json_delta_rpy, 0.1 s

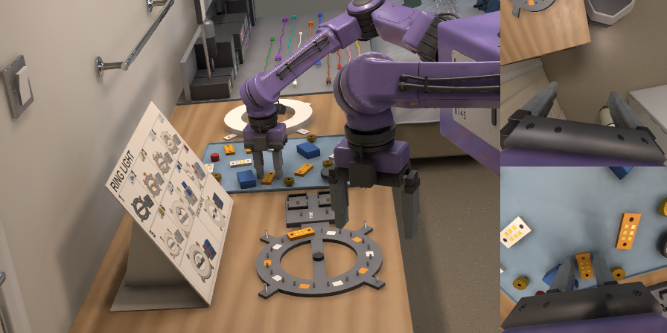R 431 -459 17, 0 0 -100, -85 53 0, 36. L 472 328 281, 0 0 -100, -72 69 0, 94. Base. Camera 855 1316 868, -19 -89 -41, -96 26 -12

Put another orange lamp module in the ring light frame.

{"right": {"position": {"x": 0.4, "y": -0.4, "z": -0.2}, "grip": 0.18}}
